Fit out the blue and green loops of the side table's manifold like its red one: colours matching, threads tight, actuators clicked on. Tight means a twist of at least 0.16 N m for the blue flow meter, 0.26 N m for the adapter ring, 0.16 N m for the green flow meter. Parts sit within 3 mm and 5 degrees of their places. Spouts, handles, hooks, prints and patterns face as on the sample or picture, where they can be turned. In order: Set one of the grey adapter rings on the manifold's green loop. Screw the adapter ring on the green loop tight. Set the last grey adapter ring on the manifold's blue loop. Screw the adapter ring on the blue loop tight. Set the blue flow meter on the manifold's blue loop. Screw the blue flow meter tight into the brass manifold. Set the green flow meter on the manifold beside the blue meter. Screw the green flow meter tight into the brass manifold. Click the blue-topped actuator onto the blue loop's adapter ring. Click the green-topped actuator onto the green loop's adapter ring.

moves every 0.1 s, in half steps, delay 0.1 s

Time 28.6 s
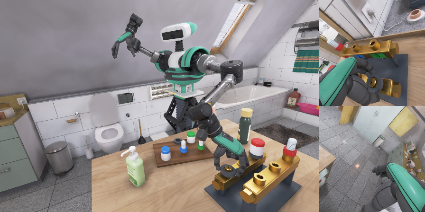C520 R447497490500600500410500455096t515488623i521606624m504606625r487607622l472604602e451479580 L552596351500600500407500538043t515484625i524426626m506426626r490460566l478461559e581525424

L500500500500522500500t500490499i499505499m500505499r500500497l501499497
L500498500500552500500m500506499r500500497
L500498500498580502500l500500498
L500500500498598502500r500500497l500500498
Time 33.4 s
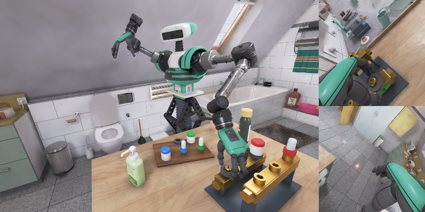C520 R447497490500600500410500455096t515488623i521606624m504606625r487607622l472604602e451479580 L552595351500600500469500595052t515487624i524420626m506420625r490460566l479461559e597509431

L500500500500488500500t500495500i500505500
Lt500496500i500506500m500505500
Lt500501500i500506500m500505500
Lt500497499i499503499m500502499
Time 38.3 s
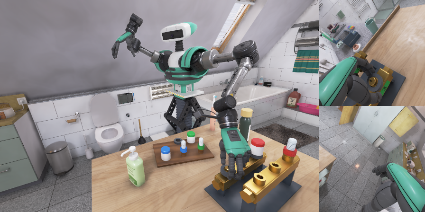C520 R447497491500600500410500455096t515488623i521606624m504606625r487607622l472604602e451479580 L552595351500600501490499599051t515486625i524421626m506421625r490460566l479461560e601507433

L500500500500392498500
L502502500502390498500
L500504500502390498500
L500504502502390498500
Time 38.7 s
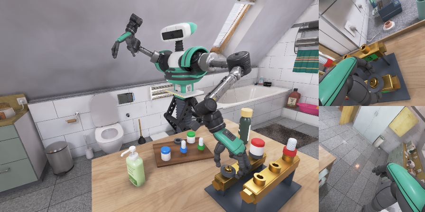C520 R447497490500600500410500455096t515488623i521606624m504606625r487607622l472604602e451479580 L552595351499600499423500563051t515486625i524421626m506421625r490460566l479461560e590517427

L500504502502400500500
L499506504502416500500t500498500i500502500m500502500e411540487
L499506504502446498500t500495500i500505500m500505500
hold
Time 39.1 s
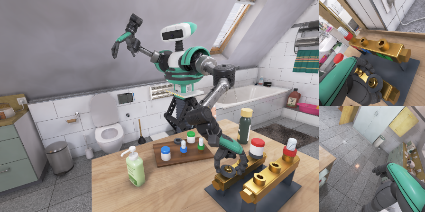C520 R447497490500600500410500455096t515488623i521606624m504606625r487607622l472604602e451479580 L552596351500600499400500502049t516485625i524422626m506421625r490460566l479461560e572529423

Lt499495500i500506500m500505500
Lt499500500i499506500m501500500
Lt500498500i499501500m500501500
Lt500492499i499502499m500503499r500499498l500500498
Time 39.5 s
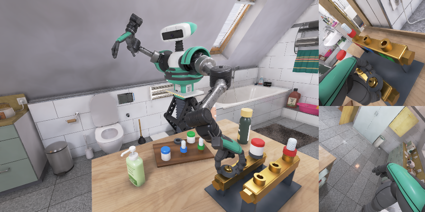C520 R447497490500600500410500455096t515488623i521606624m504606625r487607622l472604602e451479580 L552596351500600500400500497043t515484625i524426626m506425625r490460566l479461560e568530422

Lt500489498i500503499m500504499r500500497
L500498502500502500500t500491498l501500497
L500498502500524500500t500491498i500505499m500505499r500500497
L500498500500556500500t500491499i499506499r500500497l501499497
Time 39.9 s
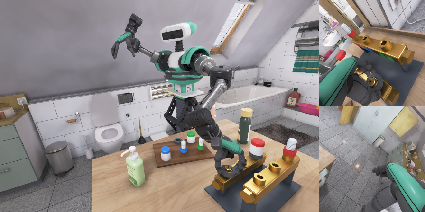C520 R447497490500600500410500455096t515488623i521606624m504606625r487607622l472604602e451479580 L552596351500600500400500500042t516481624i524426625m506425625r491460563l479461557e569530422

L502498500500584502500
L502498500500600502500r499500497l500500498
L500498502500608500500i500505500l500500498
L500498502500610500500r500499497l500500498
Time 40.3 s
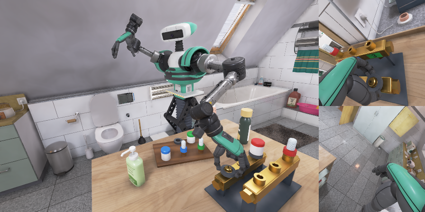C520 R447497491500600500410500455096t515488623i521606624m504606625r487607622l472604602e451479580 L552596351500600500419500559041t516482625i524426625m506426625r490460560l479461555e584522425

L500498502500610502500
L500498500500610502500t499491499i499505499r500499498l500499498e557450534
L500498500498600502500
L500500502498586502500
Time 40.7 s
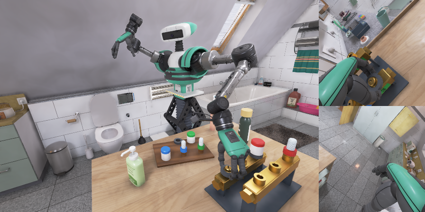C520 R447497490500600500410500455096t515488623i521606624m504606625r487607622l472604602e451479580 L552596351501600501485499599041t517482625i524426626m506425625r490459557l479460552e598510431

L500500502500576502500t496492498r500499499l500499499
L498498500500566502500
L498498500498558502500
L500498500498550500500t495493499i500507499r499498499
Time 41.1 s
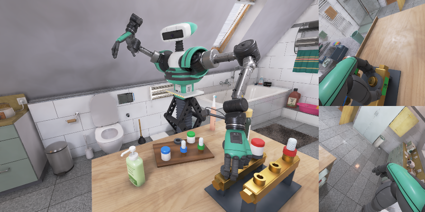C520 R447497490500600500410500455096t515488623i521606624m504606625r487607622l472604602e451479580 L552597351500600501537499593041t518481624i524425626m506425625r490458556l478459551e602506434

L502496498498534500500
hold
hold
hold
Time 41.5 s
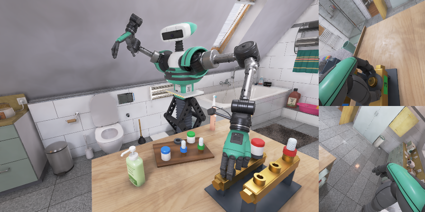C520 R447497490500600500410500455096t515488623i521606624m504606625r487607622l472604602e451479580 L552596351500600500554500584041t516481624i524426626m506426625r490457555l478458551e603507434

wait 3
L500496500
hold
hold
Lt497489498i499506499m501505499
L500496502500502500500t497483497i499509498m501507498r500500501
L502496502500512500500
L502496500500524500500t497482496i499510498m500509497
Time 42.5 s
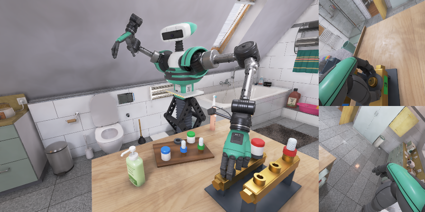C520 R447497490500600500410500455096t515488623i521606624m504606625r487607622l472604602e451479580 L552596351501600500555499583040t516481624i524426626m506426625r490457556l478458551e603507434

L500496500498528500500
L500496502498528502500
L500496502500518502500
L498496502500508500500
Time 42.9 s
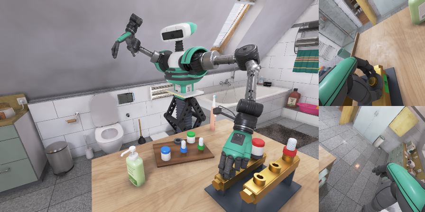C520 R447497490500600500410500455096t515488623i521606624m504606625r487607622l472604602e451479580 L552596351500600500569500572040t518481624i524426626m506426625r490457556l478458551e604511434

hold
Lt494483496m501508498r500500499
L500496502t494480495i499512497m501509497
Lt494478494i499513497m501510497
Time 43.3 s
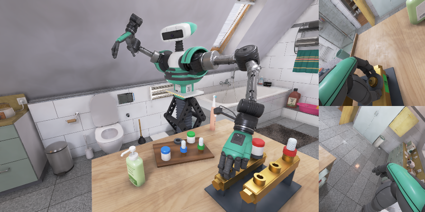C520 R447497490500600500410500455096t515488623i521606624m504606625r487607622l472604602e451479580 L552596351500600500570500571040t518481624i524426625m506426625r490457556l478458551e604511434

L500496502500504500500
L500496502500514500500
L500496502500524500500m500511497
L500496502500528500500t493478495
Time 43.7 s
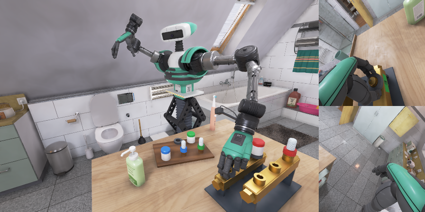C520 R447497490500600500410500455096t515488623i521606624m504606625r487607622l472604602e451479580 L552596351500600500574500567039t517480624i525426625m506426625r490457556l478459551e603512434

L500496502498528500500
L500496502498520500500
hold
Lt491477494m501510497
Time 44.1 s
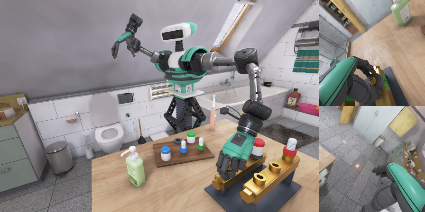C520 R447497490500600500410500455096t515488623i521606624m504606625r487607622l472604602e451479580 L552596351500600500583500556040t519481625i524426625m505427625r490457556l478459551e602514433

hold
Lt491475493i498514497m501511496
Lt491473492i498515497m501512496
L500498502500504500500
L500498502500514500500
L500496502500526500500
L500498502500530500500
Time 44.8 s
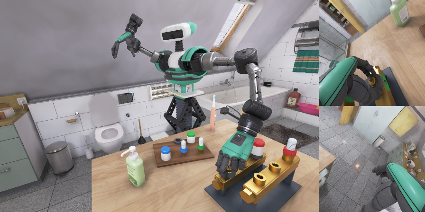C520 R447497490500600500410500455096t515488623i521606624m504606625r487607622l472604602e451479580 L552596351501600500585500553040t518481625i523426625m506427625r490457556l478459551e602515433

L500498502502528502500
L497496504500520500500
L497496506500510500500
Lt502476494i499518496
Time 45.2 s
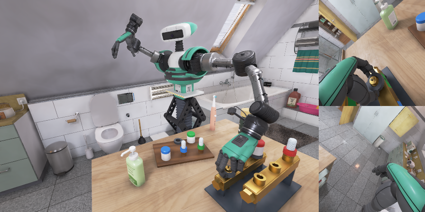C520 R447497490500600500410500455096t515488623i521606624m504606625r487607622l472604602e451479580 L552596350500600499592500539037t509479624i524425626m506428625r490457556l478459551e599517431

hold
Lt503482496i499513497m500508497
Lt501494499i499504499m500503499
Lt499500500i499499500m500499500
Lt499501500i500499500m500499500
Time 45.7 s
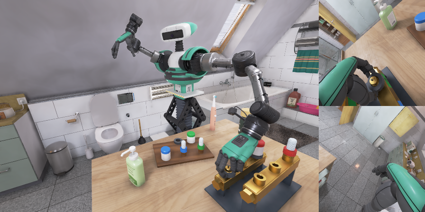C520 R447497490500600500410500455096t515488623i521606624m504606625r487607622l472604602e451479580 L552596351500600500593500538039t508479624i523424626m506428625r490457556l478459551e599517431

Lt500501500i500498500m500498500
Lt501501500i500497500m500498500
L500500502t502505500i500495500m500495500r500501501l500501501
Lt506506501i500497500m501494500r500501502l501503503
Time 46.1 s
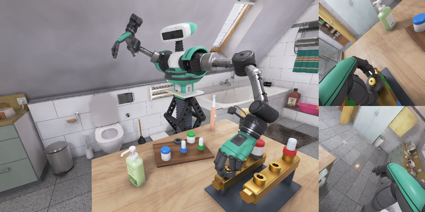C520 R447497491500600500410500455096t515488623i521606624m504606625r487607622l472604602e451479580 L552596352500600500593500537044t507482624i523422626m506424625r490457556l478459551e599517431

Lt507505501i500499500m501496500r500502506l501502505
Lt505502501r500501504
Lt503500500l500500503
Lt501499500r500502503
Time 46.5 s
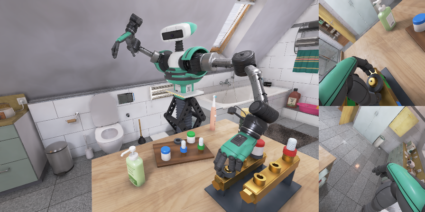C520 R447497490500600500410500455096t515488623i521606624m504606625r487607622l472604602e451479580 L552596352500600500593500537053t514487625i523420626m507420625r490459561l479461556e599517431

L500500500500498500500r500502503l500500502
L500498500500480500500r500501503
L502494500500460500500r500500502l501500502
L502494500500442500500
L502496502500434500500r500499501l500500502
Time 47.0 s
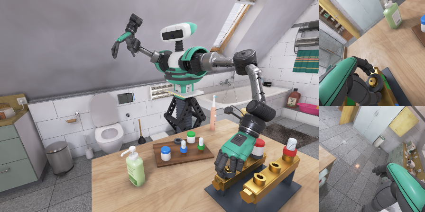C520 R447497490500600500410500455096t515488623i521606624m504606625r487607622l472604602e451479580 L552596351500600500587500550052t515487625i523420626m507420625r490461564l478461558e601515433

L500500502500438500500r500499501l500500501
L498502500500450502500t500497500i500503500m500503500
L496504499500470502500t500495500i500505500m500505500
Li500505500m500505500
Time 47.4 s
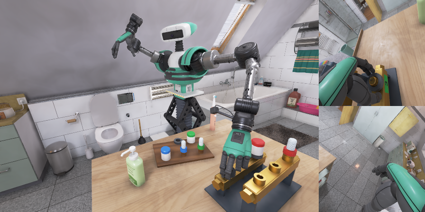C520 R447497491500600500410500455096t515488623i521606624m504606625r487607622l472604602e451479580 L552596351500600500558500581051t515486625i523420626m507420625r490460566l478461559e603508435

Lt500495500i500506500m500505500
Lt501500500i500506500m500505500
Lt501499500i500501500m500501500
Lt501489498i500505499m499505498r500500499l500500499
Lt501478495i499510497m499509496r500500497l501500497
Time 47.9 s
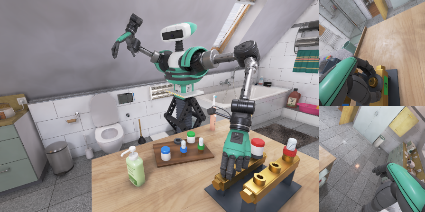C520 R447497490500600500410500455096t515488623i521606624m504606625r487607622l472604602e451479580 L552596351500600499554500584044t515484625i524425626m507425626r490460566l479461559e603507434

Lt502472493i499514497m499513496
Lr500500497l501499497
L500498500500502500500t502473493i498515497m500514496r500500497l501499497
L500498500500510500500
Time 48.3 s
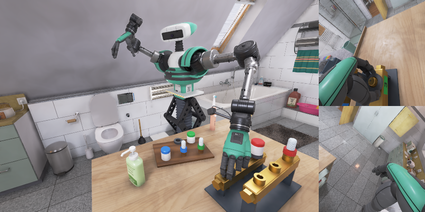C520 R447497490500600500410500455096t515488623i521606624m504606625r487607622l472604602e451479580 L552596351500600500554500584040t515481624i524426625m506426625r490460562l479460556e603507434

L500498500500520500500t502476494i498513497m500512497r500500497l500500498
L500498500500526500500t501481496i499511498m500509498l500500498
L500498502500528500500t500478495i499512497m500510497r500499497l500500498
L500498502500518500500t498475494i499514497m500511497l500499498
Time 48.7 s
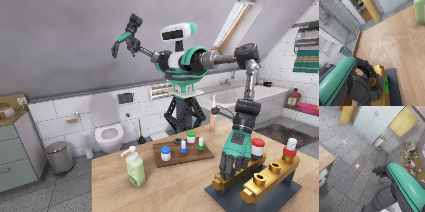C520 R447497490500600500410500455096t515488623i521606624m504606625r487607622l472604602e451479580 L552596351500600500566500575040t518481624i523426625m506427625r490460559l479460553e603509434

Lt496473492i499515496m500512496
Li499515497r499499499
Lt494473493l500499499
L500498502500506500500r500499499
L500498502500520500500
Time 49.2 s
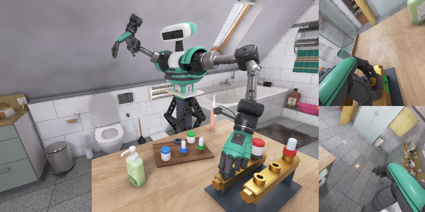C520 R447497490500600500410500455096t515488623i521606624m504606625r487607622l472604602e451479580 L552596351500600500569500572039t519481624i524426625m505428625r490459557l478459551e603511434

L500498502500532500500t493474492r500499499
L497498504500526500500
Lt492474492i499516496
hold
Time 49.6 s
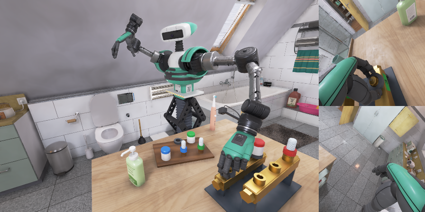C520 R447497490500600500410500455096t515488623i521606624m504606625r487607622l472604602e451479580 L552596351500600500579500561039t519480624i524425626m505428625r490458556l478458551e603513434

Lt490474493m502511497r500499500
L497498504500506500500
L497498504500520500500
L497498506500534500500
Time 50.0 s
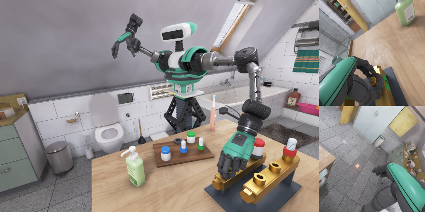C520 R447497490500600500410500455096t515488623i521606624m504606625r487607622l472604602e451479580 L552596351500600500580500559039t519481624i524426625m505428625r490457556l478458551e603514434

L497498506500528500500t489473492
Lt496475493
Lt501477493i498517496
L496498510t506478495m501508497
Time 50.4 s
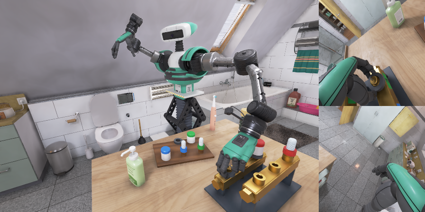C520 R447497490500600500410500455096t515488623i521606624m504606625r487607622l472604602e451479580 L552596350500600500588501548034t506477623i524426625m506430625r490457556l478458551e601516432

Lt505484497i498513498m501506498
Lt501494499i500504499m500502499
Lt499500500i500499500m500499500
Lt499501500m500499500
Lt500502500i500498500m500498500
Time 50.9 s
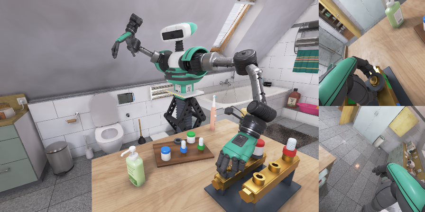C520 R447497490500600500410500455096t515488623i521606624m504606625r487607622l472604602e451479580 L552596351500600500588500547038t506479623i524424625m506428625r490457556l478458551e601516432

Lt501502500i500498500m500499500
Lt503506500i500495500m500494500r500501501l500501501
Lt507507501m501493500r500500503
Lt509506501i500498500r500501504l500502505
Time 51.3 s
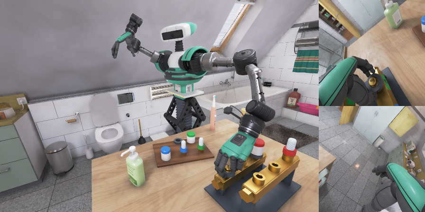C520 R447497491500600500410500456096t515488623i521606624m504606625r487607622l472604602e451479580 L552596352500600500588500547047t506483623i524421625m506423625r490457557l478459551e601516432

Lt507502501m500498500r500501503
Lr500503504
Lt501499500r500502504l501501503
L500498500500496500500r500502504l501501503
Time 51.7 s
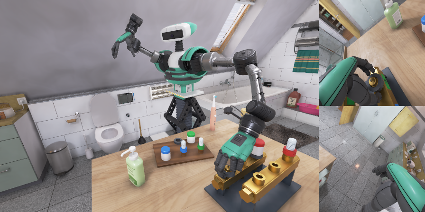C520 R447497490500600500410500455096t515488623i521606624m504606625r487607622l472604602e451479580 L552596352500600500588500547053t514487624i524420625m506420625r490460562l478461556e601516432

L500496500500472498500r500500502
L502494500500446498500r500500502
L502496502500438500500l500499501
L500500502500442502500
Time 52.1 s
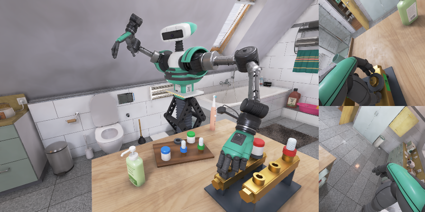C520 R447497490500600500410500455096t515488623i521606624m504606625r487607622l472604602e451479580 L552596351501600500574499568052t514486624i524420625m506420625r490460565l479462559e603513434

L496504499500456502500t501495500i500505500m500505500
L496502499500476502500
Li500505500m500505500
Lt500501500i500505500m500505500
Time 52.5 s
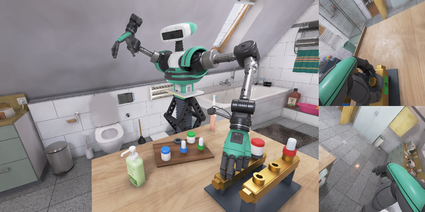C520 R447497490500600500410500455096t515488623i521606624m504606625r487607622l472604602e451479580 L552596351500600500554500584045t515484624i524424625m506424625r490460566l479461559e603507434

Li500505500m500505500
Li499500500m500502500
Lt501489499i499503500m500503499
Lt502479496i499508498m500507497r500500498l500500497
Lt503471493i499513497m500512496r500500497l501500497
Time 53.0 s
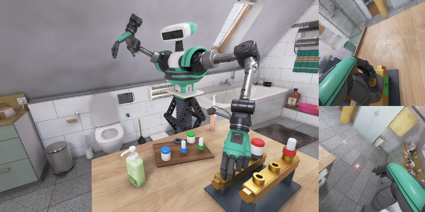C520 R447497490500600500410500455096t515488623i521606624m504606625r487607622l472604602e451479580 L552596351500600500554500584042t515483624i524426626m506427625r490460566l479461559e603507434

Lm500512496
Li498515497m500514496r500500497l501499498
Lt502480496i498511498m500511497r500500497l501499498
L500500500500506500500t502481496m500510497l500500498
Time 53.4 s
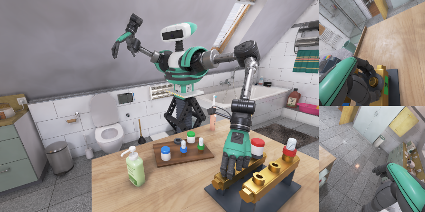C520 R447497490500600500410500455096t515488623i521606624m504606625r487607622l472604602e451479580 L552596351500600500554500584040t515482624i524427625m506427625r490460562l479460556e603507434

L500500500500516500500i499510498r500500497l500500498
L500500500500524500500l500500498
L500500502500528500500t500479496i499511498r500499497l500499498
L498500502500524500500t498476495i499513497m500510497l500499498
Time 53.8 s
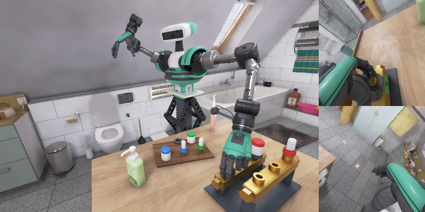C520 R447497490500600500410500455096t515488623i521606624m504606625r487607622l472604602e451479580 L552596351500600500564500577040t518482624i524426625m506428625r491460559l479460553e603509434

Lt497474494i499515497m500511497
Lt495473493r499499499l500499499
hold
Lt494473492r499498499
L497500504500508500500
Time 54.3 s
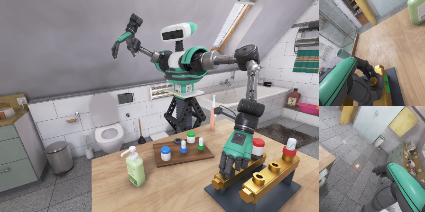C520 R447497490500600500410500455096t515488623i521606624m504606625r487607622l472604602e451479580 L552596351500600500569500572039t519482624i523426626m505429625r490459557l478458551e603511434

L497500504500518500500
L497500504500526498500t493474493i499516496m501511496
L497500504500530498500
L497500504500526500500t491474493
